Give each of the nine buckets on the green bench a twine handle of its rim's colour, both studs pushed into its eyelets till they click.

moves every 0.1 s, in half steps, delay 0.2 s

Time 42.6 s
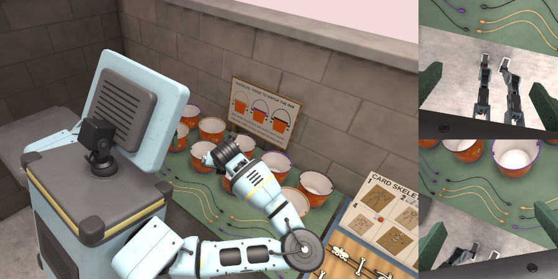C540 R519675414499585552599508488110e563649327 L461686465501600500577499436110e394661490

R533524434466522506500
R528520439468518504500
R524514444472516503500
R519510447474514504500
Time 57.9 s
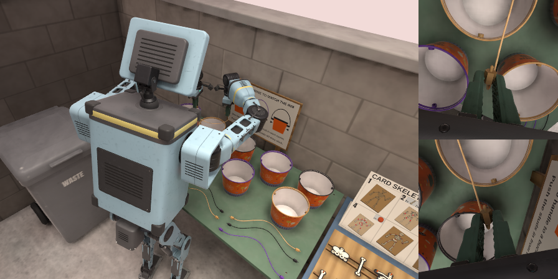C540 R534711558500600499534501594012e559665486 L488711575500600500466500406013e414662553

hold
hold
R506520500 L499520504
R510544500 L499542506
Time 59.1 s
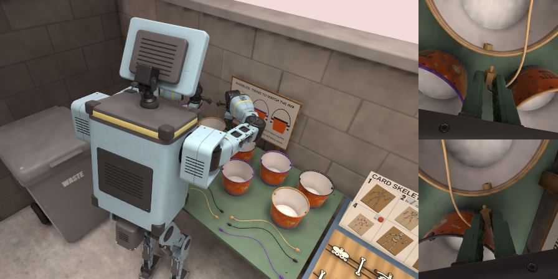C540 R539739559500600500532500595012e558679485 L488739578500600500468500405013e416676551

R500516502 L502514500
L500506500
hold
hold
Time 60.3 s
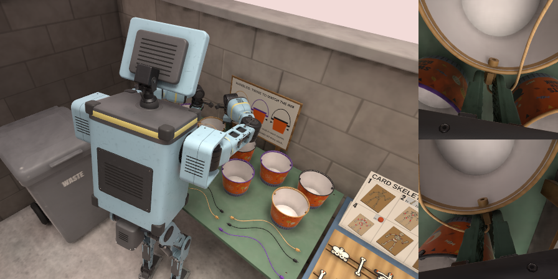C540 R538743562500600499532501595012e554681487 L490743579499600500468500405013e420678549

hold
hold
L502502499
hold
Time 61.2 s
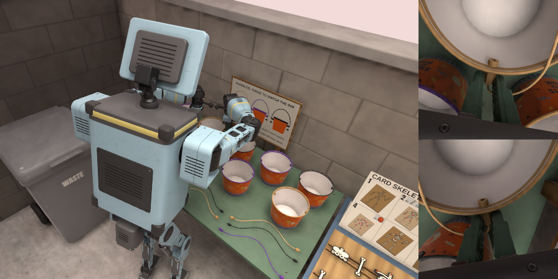C540 R537743562500600499532501595012e554680488 L490744579499600500468500405013e421678549

L514500493
L512500495
R494500500 L505500497
R500500498 L498500500
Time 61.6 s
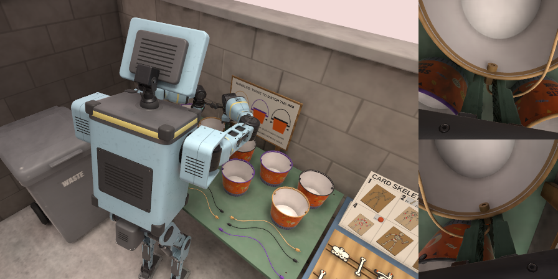C540 R536743562501600499533501594012e553680488 L491744579497600500469500405013e423678548

L496500499
R502500499
hold
hold
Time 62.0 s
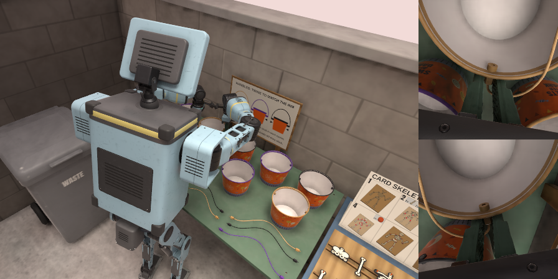C540 R536743562499600499532501595012e554680488 L491743579499600500468500405012e421678549

R504502499498502500514 L498500501500500502515
R502500499498502500513 L498500501500500502513
R500500500500500500500
R500500500
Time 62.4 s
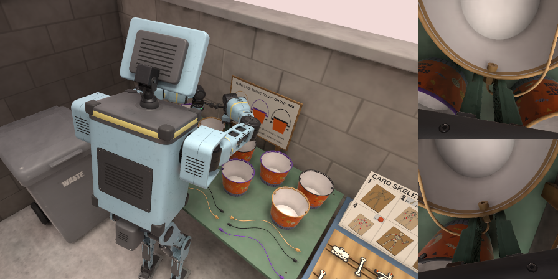C540 R536743562499600499533501594025e553680488 L491743579499600500468499405026e421678549

R502494499 L500492500
R504480499 L498480501
R504466499500502500500 L496468501500498500500
R500458500500508500500 L498460500500494500500
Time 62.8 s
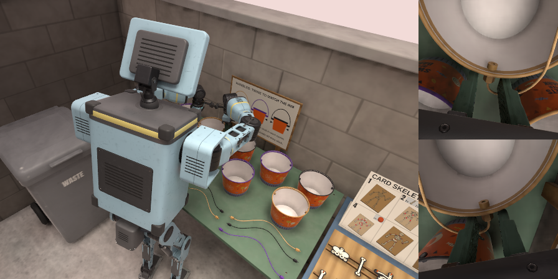C540 R537742562499600499532501595025e554680488 L491742579498600500468499405025e421678549

R498452500500522500500 L498454500500478500500
R496450499500544500500 L494452500500458500500
R483458496500560500500 L478458499502442500500e472476512
R463468491500570498500 L452468494502432500500e444480519
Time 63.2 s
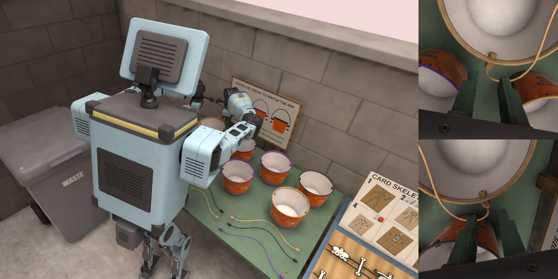C540 R537732562499600499544501590025e555676487 L490733579499600500480499402025e420674550

R446478486502576499500 L428480492500426500500e420492523
R434488483502578500500e497502503 L412488490500424500500e406500522
R428494482502578500500e492502506 L403492490500426502500e400502514
R424494481502578500500 L400492489500426502500e395500507
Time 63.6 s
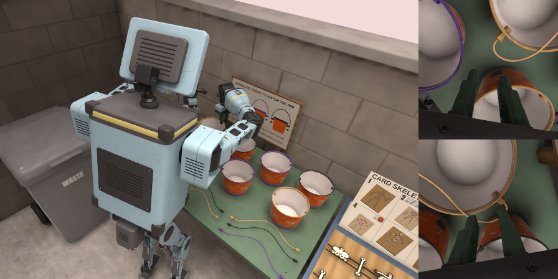C540 R528726559500600500584500555025e555674488 L479727578499600500531501405025e408670554

R423498479500576500500 L396498488500424500500e395502500
R423500479500578502500 L396500488500424500500
R422500481502578500500 L398502489498426500500
R426504482502578500500 L400504489498426500500
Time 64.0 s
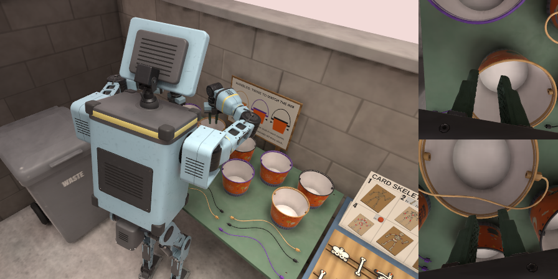C540 R512725555500600500600500501025e553675489 L457726575499600501577501436025e385671556

R428504482502576500500 L402504490500424502500
R430504483502578500500e469512515 L404504488500424502500
R431506481501578502500e467512515 L406504489500426500500
R433506481501578502500e466516514 L408506489500426500500
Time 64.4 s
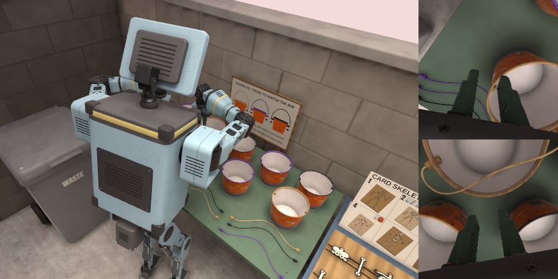C540 R496725551500600501584500446025e547679492 L435726573500600500599501488025e364672551

R434506483500578500500e461518515 L410508490498426500500
R434510483500576500500e459520515 L412510490498426500500
R436508484502576500500e458520510 L414508491500424500500
R438508483502578500500e459520508 L418508492500424502500
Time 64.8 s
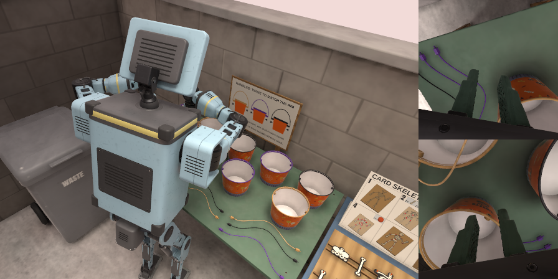C540 R479727546500600500533500406025e537683496 L413728570501600500587500548025e341671540

R444510484502574500500e461520507 L428508492500430502500
R454512486502568500500e466520506 L442512492500436500500
R465508491502556500500 L458510496500446500500
R475508494502542500500e470534497 L472508497500460500500
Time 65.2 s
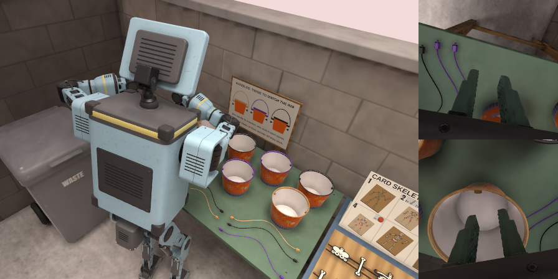C540 R467729543501600500479501402025e528688498 L397730568500600500550500586025e330669530

R486506497500526500500e471544491 L486504499500474500500
R494504499500512500500e483528494 L494502499
hold
R500500500500500500500
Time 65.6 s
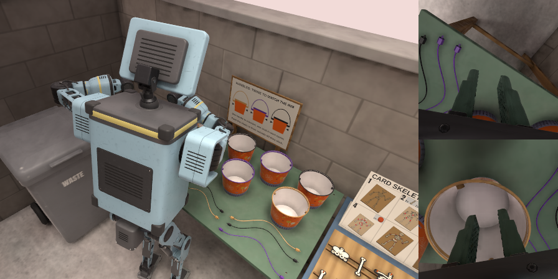C540 R464730542501600500458501409025e523694497 L393731568501600500531500595025e327669527

hold
B497501497
B487505489
B474510478
L495498495500500500500 B462516467
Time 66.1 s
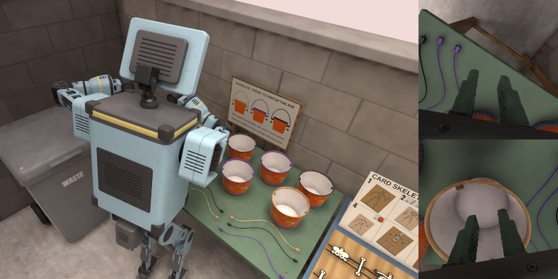C540 R464731541500600500457500410025e522694494 L393731568500600500533500594025e327669527

L493498494 B452520459
B446523454
B445523453
B447523454
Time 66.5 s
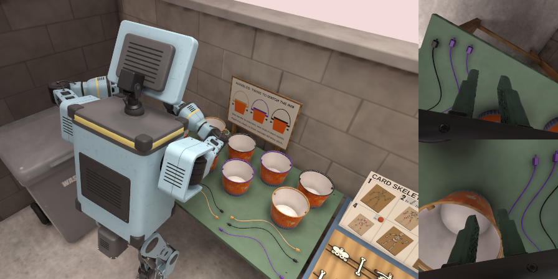C540 R460730526500600500449500414025e516694478 L393731560500600500542500591025e324669526

B452521458
B461517465
B472511475
B485506487
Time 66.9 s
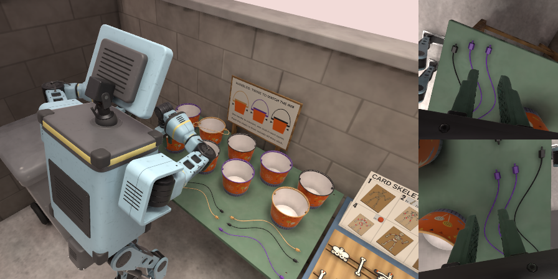C540 R452730505501600501437501423025e498694447 L390731548500600500555500584025e317669526

hold
hold
hold
hold
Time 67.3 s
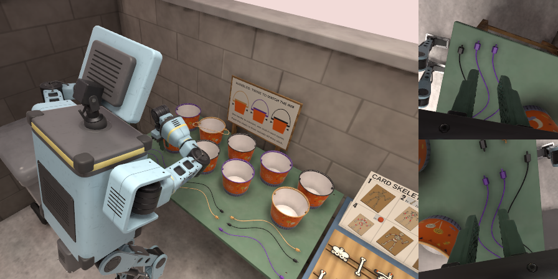C540 R451730503501600500435501424025e495694443 L390731547500600500557500582025e316669526

hold
hold
hold
hold
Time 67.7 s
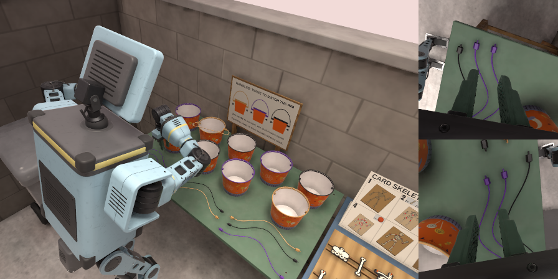C540 R451730503501600500435501424025e496694443 L390731547500600500557500582025e316669526

R500522498 L504522501
R502546499500498500500 L508546502500502500500
R504570499500496500500 L511568505500504500500
R504580499500496500500 L515580506500504500500
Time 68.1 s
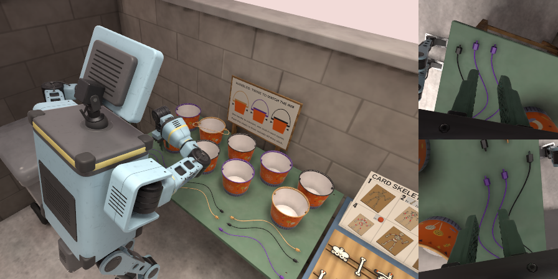C540 R451735502501600500435500424025e495697442 L391736547500600500557500582025e317670527

R505588497500496502500 L516588504500504500500
R505588497500496502500e496530483 L513586505500504500500
R503582497e495526486 L507580504
R500574498500498500500 L506574501502502499500
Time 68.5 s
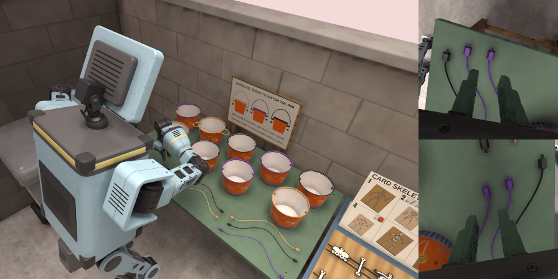C540 R452751502500600500437500422025e495703439 L393752548500600499559501580025e321675528

R500564500 L502566500
R500550500 L501552502
R500538500 L502538500500500500500
R502528500 L500528498e510504502
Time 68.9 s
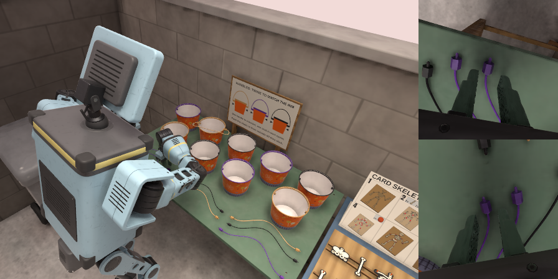C540 R452768502500600499438499421025e492709436 L394769549500600500561500580025e326682530

R500514500 L500514500
hold
hold
R502502500500498500500 L498504500
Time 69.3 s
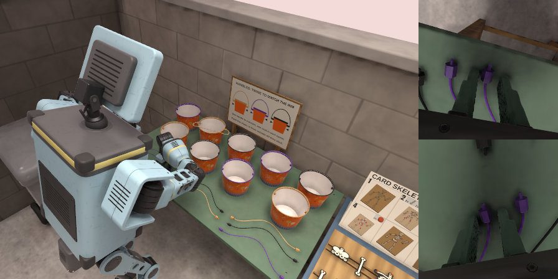C540 R452771502500600500438500421025e491710436 L394772549500600500561500580025e328683530

R502502500500498500475 L495502497500502500475
hold
hold
hold
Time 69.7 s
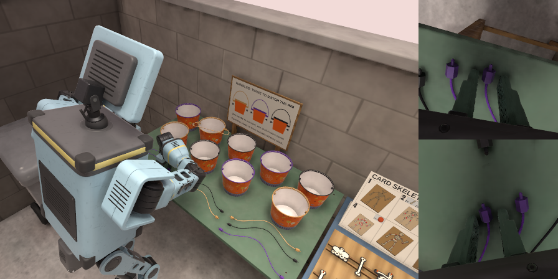C540 R452771502499600500439499421013e491710436 L394772548500600501561499579013e327682530

R504498501 L500500500
R504486501 L500488500
R502470500 L500470500
R500450500500498500500 L500448500500502500500
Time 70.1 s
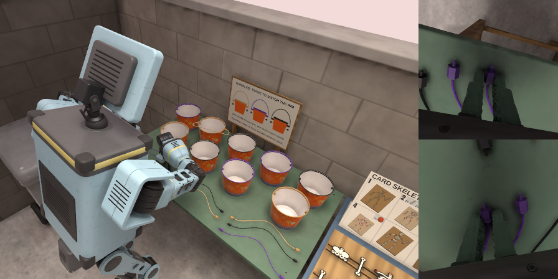C540 R453770502500600500439500421012e491710436 L394771548500600500561500579012e327682530

R498434500500494500500e517472513 L498432500500506500500
R498416501500484500500 L500416498500516500500
R497402503498472500500 L502402499500528500500
R495390505498460500500 L505392497500542500500
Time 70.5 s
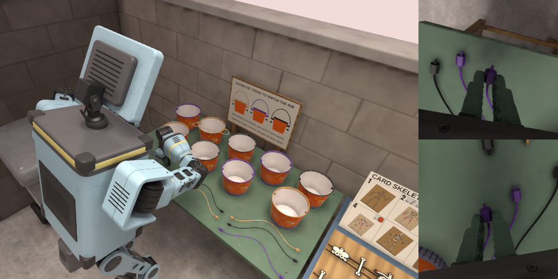C540 R453756502500600500444500417012e495705438 L394757548500600501566499575012e323677529

R493388504498450500500e512436526 L505388495498552501500
R499386504498442500500e518418527 L510388494498558501500
R505390505498436500500e527396523 L518392494500564502500
R519406505498432501500e532396512 L533406492500570502500
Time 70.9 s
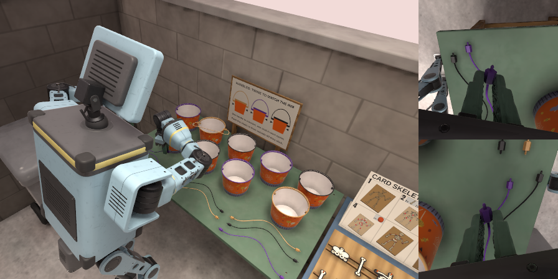C540 R452732503500600500477500403012e498690443 L395733547500600500588499547012e321670529

R536422505498430501500e533406500 L549422492500572500500
R553440503498428501500e534432488 L565440494498574500500
R561456503498428500500e533458484 L576456492498574500500
R570472501498428500500 L584472492500574500500e583490529
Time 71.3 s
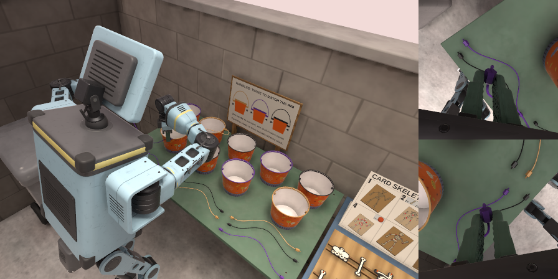C540 R459714504500600500529500404012e505671444 L405715546500600500600500495012e329667533

R578482501498426500500 L593482492500574500500e591490525
R584488502498428500500 L597490491500572500500e594494519
R584496502498428500500 L599498490500572498500
R582502502498426500500 L597500491500574498500
